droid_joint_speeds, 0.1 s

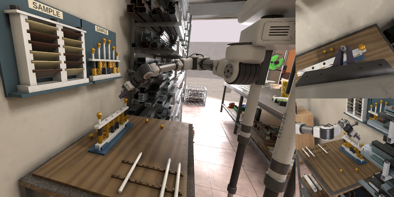R joints 69 96 -98 116 49 -60 -107, 825 -117 240, 69 -13 -71, -18 -98 0, 11. Torso joints 645. Base. Camera 448 700 447, 24 -94 -24, -96 -26 4

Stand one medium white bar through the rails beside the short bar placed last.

[-0.03, -0.02, -0.19, -0.01, -0.18, 0.10, 0.15, 1.00, -0.015, 0.000, 0.000, 0.00]
